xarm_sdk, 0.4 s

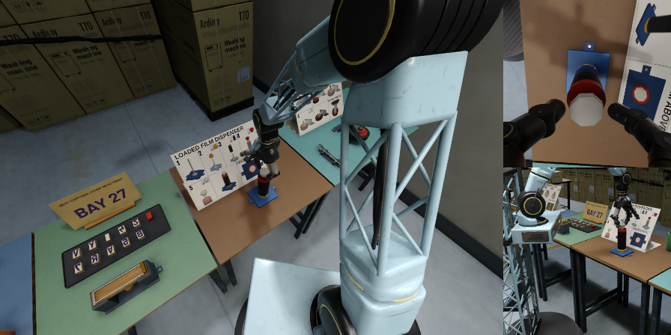R 556 248 1006, 0 0 -100, 70 71 0, 52, tips 0 -39 176, 30 124 157, 0 36 178, -30 125 157. Camera 15 216 1710, 61 10 -79, 16 -99 0
arm.set_servo_cartesian([556.0, 248.4, 1005.6, -180.0, 0.2, 135.3])
arm.set_gripper_position(289)
arm.move_thumb(0.0, -38.9, 176.1)
arm.move_index(30.3, 124.3, 156.8)
arm.move_middle(0.0, 36.2, 178.2)
arm.move_ring(-30.3, 124.5, 157.2)

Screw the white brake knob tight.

arm.set_servo_cartesian([554.8, 246.8, 1006.4, -179.9, 0.3, 181.3])
arm.set_gripper_position(288)
arm.move_thumb(0.0, -37.8, 176.1)
arm.move_index(30.3, 124.0, 157.2)
arm.move_middle(0.0, 36.8, 178.1)
arm.move_ring(-30.3, 123.8, 157.2)
